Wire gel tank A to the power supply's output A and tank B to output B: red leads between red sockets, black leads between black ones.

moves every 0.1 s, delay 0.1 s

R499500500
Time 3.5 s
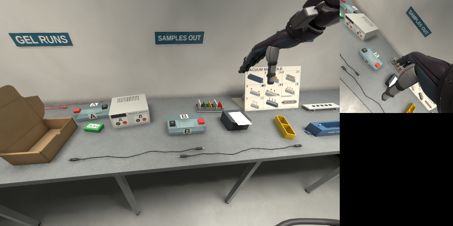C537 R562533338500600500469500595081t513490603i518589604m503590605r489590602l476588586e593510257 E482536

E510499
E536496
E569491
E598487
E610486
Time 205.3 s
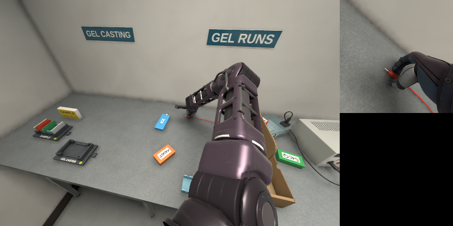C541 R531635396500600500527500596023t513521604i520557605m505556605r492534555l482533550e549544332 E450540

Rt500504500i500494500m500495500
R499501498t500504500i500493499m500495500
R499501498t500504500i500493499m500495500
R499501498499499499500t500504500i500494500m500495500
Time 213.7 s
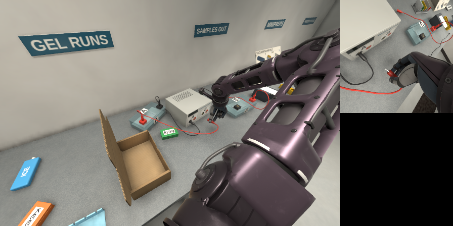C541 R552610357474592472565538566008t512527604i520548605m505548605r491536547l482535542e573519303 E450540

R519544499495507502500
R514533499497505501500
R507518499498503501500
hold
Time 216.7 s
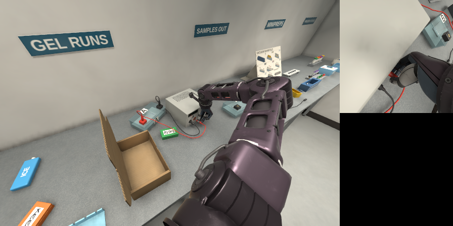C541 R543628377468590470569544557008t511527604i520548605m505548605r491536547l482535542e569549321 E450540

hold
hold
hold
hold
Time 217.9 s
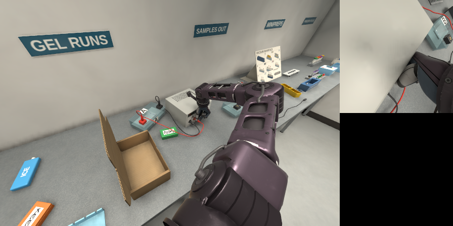C541 R541628380469590470570544557007t511527604i520547605m507547605r491536547l482535542e567553323 E450540

R498499500t503516495i498493497m498493497
R499499498t501505499i499498499m499498499
Rt500499500i500501500m500501500
Rt500497500i501503500m501503500
R499500499t500495500i500504500m501505500
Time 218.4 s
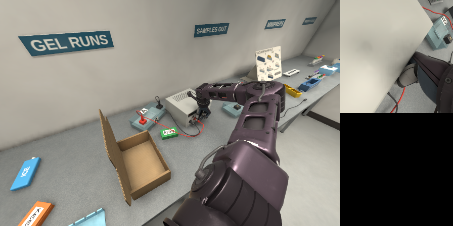C541 R541628379468590470569544557010t511526605i520549605m506549605r491536547l482535542e568552322 E450540

R500500498t501494500i500508500m500508500r500498502l500499503
R503500494t501496500i500506500m499506500r500498503
R506500490t501500500m499503500r500499506l501498505
R505500490r500499505l500499502
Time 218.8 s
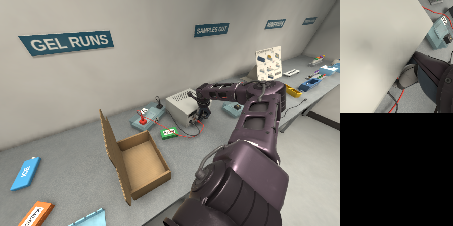C541 R541628379468590470569544557021t512521605i520555605m507555605r491535548l481535544e568551322 E450540

Rm499500500l501499503
Rr500500502
Rt500505500i499495500m499495500r500500502l501500503
Rm500495500
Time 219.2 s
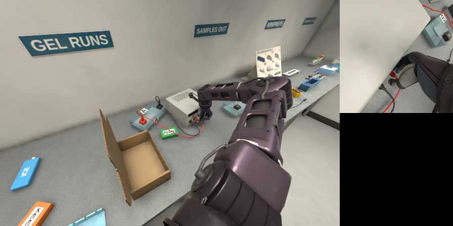C541 R543628377468590470569544557022t512522604i520557605m505557605r492534554l482533548e569549321 E450540

Rt500505500i500495500m500495500l500500501
Rt500505500i500495500m500495500
Rt500505500i500495500m500495500
Rt501500500i500498500m500495500
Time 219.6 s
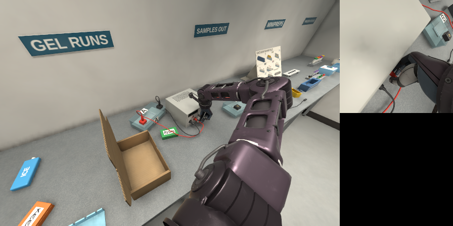C541 R543628377468590470569544557011t512527605i520551606m505550605r492534555l482533550e569549321 E450540

Ri500499499m500495500
Rt500500499m500495500
Rt500509498i499495499m500499499
Rt501519494i498491497m500496496r500500498l500500498
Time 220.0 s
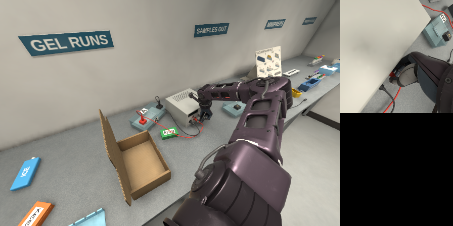C541 R543628377468590470569544557009t513526605i520550605m505545606r492534555l482533550e569549321 E450540

Rt503526490i498488496m499492494l501500498
Rt504525490i498487495m499489494r500500497l501500498
Rl501500498
Rr500500498
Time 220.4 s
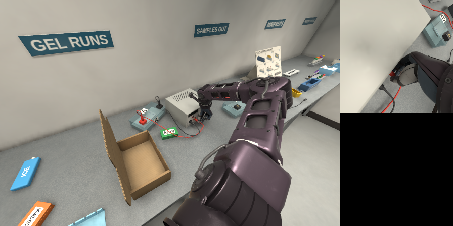C541 R543628377468590470569544557005t511530604i520549606m505546605r492534553l482533548e569549321 E450540

Rt504524489r500500498l500500498
Ri497486495r500500498l500500498
hold
R499499500r500500498l500501498
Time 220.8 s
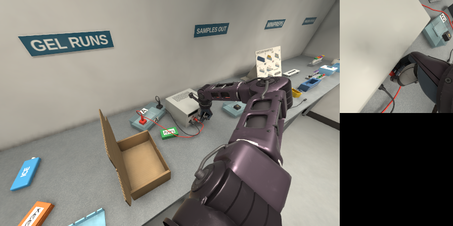C541 R543628377468590470569544557004t512530604i522549606m506546605r492533551l482533545e569549321 E450540

hold
hold
R489499512m498488494r500501499l500501499
R482499521
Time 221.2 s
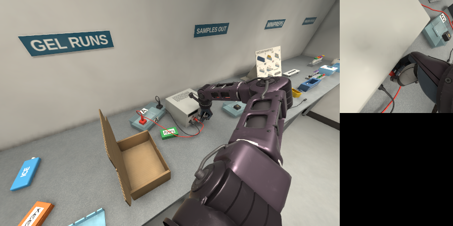C541 R543628377468590470569544557004t511531604i522549606m506546605r492533549l482534544e569549321 E450540

R486499514
R497499501
R501499497t510526490r500501499
hold
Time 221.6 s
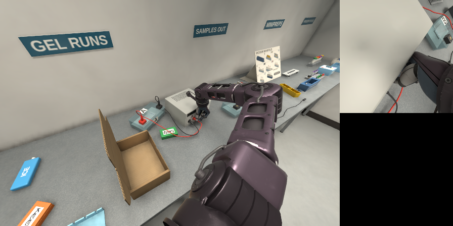C541 R540628380468590470570544557005t506529604i522548606m502545605r492534548l482535543e567554323 E450540

R500499498
hold
hold
Ri495486494r499501499
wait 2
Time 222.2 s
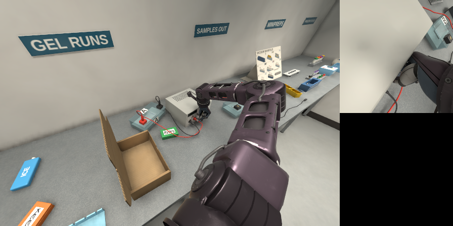C541 R541628379468590470569544557005t507529604i521548606m502545605r491536547l482535543e568552322 E450540

hold
R500499498
Rt508517493i498492496m503494496r500500501l500500501
Rt506502498i499503498m503506499r500498505l501499504
Rt505491500i500510499m501513500l500499504
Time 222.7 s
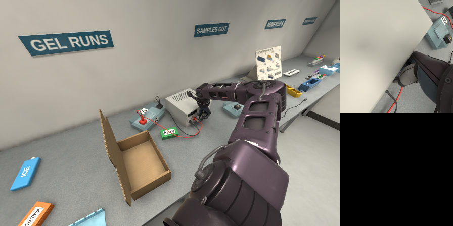C541 R541628379468590470569544557006t508529604i520549606m504546605r491536548l482535544e568552322 E450540

Rt504489501i500510500m501514501r500499506l501499505
Rt503490501i500508501m501509501
Rt501496500i500503500m501503500r500500503l501499502
R499500499l500500501
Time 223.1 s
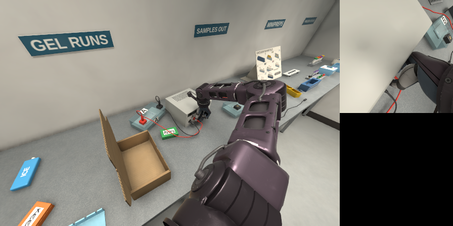C541 R541628379468590470569544557028t513519605i520560605m505560605r491534554l482533549e568551322 E450540

Rl500500501
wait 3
R500497499
R503488502
R508477503
